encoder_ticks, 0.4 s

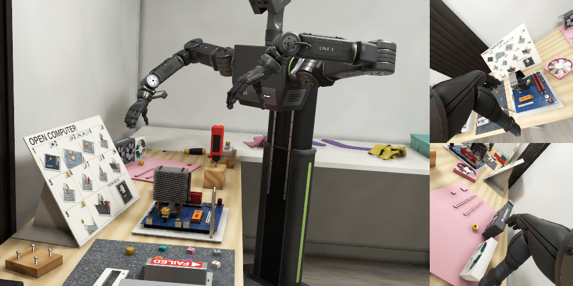R joints 64 111 -94 116 114 -27 -43, 331 -456 157, 1 1 -100, 90 44 1, 81, tips 13 -22 96, 17 101 97, 4 102 98, -11 102 95, -24 99 77. L joints 132 74 -123 112 99 -56 6, 493 294 351, 0 0 -100, -87 50 0, 81, tips 13 10 103, 18 -89 104, 3 -90 105, -11 -90 102, -24 -88 86. Torso joints 747. Base. Camera 1488 1208 513, -68 -71 -20, -73 68 6
2772,3310,973,3364,3350,1741,1564,81,13,-22,96,17,101,97,4,102,98,-11,102,95,-24,99,77,3545,2892,651,3326,3172,1411,2120,81,13,10,103,18,-89,104,3,-90,105,-11,-90,102,-24,-88,86,747,0,0,2048

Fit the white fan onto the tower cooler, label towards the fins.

2783,3296,924,3329,3386,1766,1501,81,13,-22,96,17,101,97,4,102,98,-11,102,95,-24,99,77,3545,2893,651,3327,3171,1411,2121,81,13,10,103,18,-89,104,3,-90,105,-11,-90,102,-24,-88,86,747,0,0,2048
